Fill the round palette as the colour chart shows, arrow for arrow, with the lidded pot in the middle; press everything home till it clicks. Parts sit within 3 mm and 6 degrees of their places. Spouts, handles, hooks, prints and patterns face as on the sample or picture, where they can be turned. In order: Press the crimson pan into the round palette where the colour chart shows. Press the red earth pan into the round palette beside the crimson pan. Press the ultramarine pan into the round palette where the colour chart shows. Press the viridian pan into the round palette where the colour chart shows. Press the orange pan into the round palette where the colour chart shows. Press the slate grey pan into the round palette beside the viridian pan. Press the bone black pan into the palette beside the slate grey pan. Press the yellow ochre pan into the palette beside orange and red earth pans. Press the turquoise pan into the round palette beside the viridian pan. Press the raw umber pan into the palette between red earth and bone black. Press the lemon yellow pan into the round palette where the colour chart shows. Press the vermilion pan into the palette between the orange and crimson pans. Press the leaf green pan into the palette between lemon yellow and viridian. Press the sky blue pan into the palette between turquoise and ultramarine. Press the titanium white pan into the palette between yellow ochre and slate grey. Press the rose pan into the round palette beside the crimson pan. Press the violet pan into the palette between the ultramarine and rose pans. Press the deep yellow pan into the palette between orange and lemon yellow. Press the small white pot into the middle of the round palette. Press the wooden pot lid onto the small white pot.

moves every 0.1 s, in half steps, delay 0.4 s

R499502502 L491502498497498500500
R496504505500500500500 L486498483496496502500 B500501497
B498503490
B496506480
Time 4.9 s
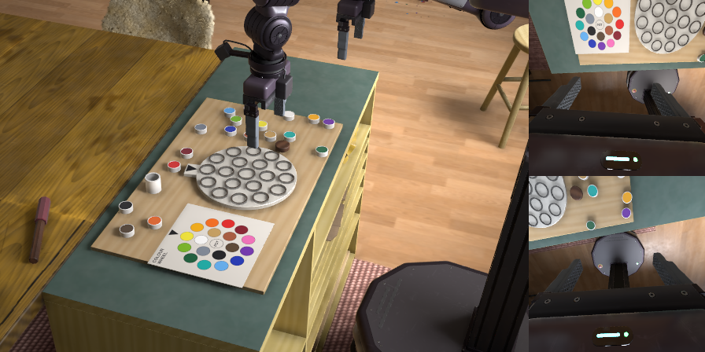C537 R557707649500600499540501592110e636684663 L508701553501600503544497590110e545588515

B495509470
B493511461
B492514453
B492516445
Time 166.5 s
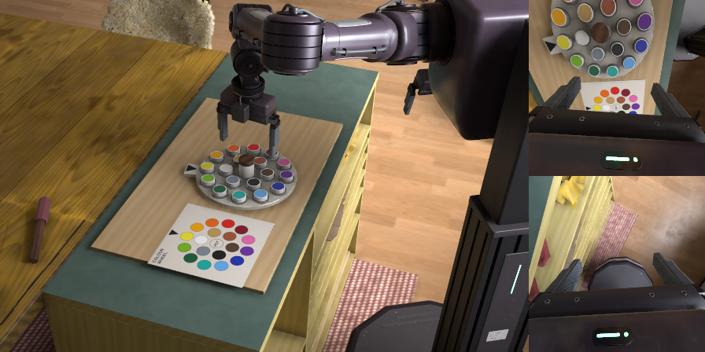C537 R612755658494596526598501520110e687732603 L498734584500600500589500455110e512638521

hold
hold
hold
hold
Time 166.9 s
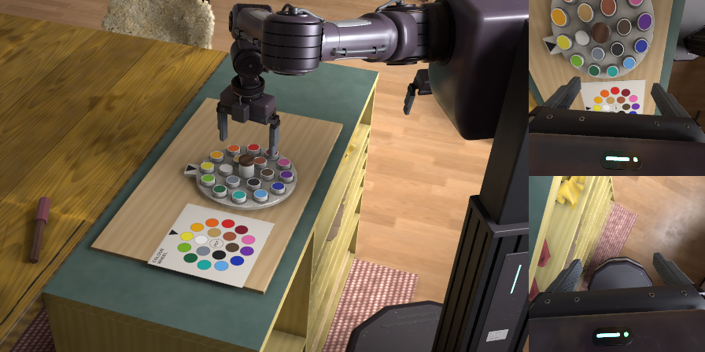C537 R612755658494596526598501520110e687732603 L497734584500600500589500455110e512638521

done
